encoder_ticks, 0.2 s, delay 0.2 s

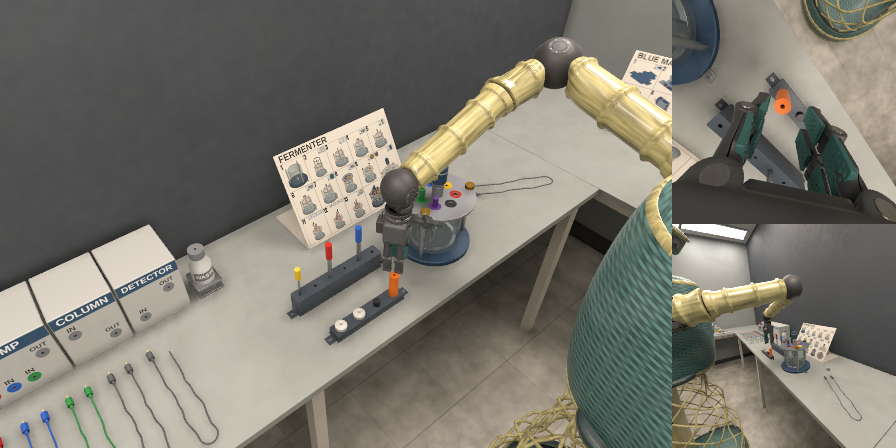R joints 101 13 69 106 -84 -70 55, 609 148 163, -1 -1 -100, -58 81 0, 42. Torso joints 725. Base. Camera -34 775 1112, 60 -42 -68, -59 -80 -3
3201,2190,2832,3256,1096,1257,2669,42,725,0,0,2048

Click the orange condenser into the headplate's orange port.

3170,2184,2807,3247,1056,1284,2683,42,726,0,0,2048
